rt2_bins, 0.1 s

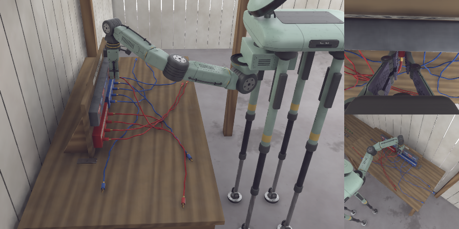R 840 -96 181, 4 0 -100, 2 -100 0, 12. Base. Camera 644 1397 938, -5 -83 -56, -100 5 1

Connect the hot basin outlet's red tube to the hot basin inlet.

0 128 128 128 128 128 128 255 128 128 128
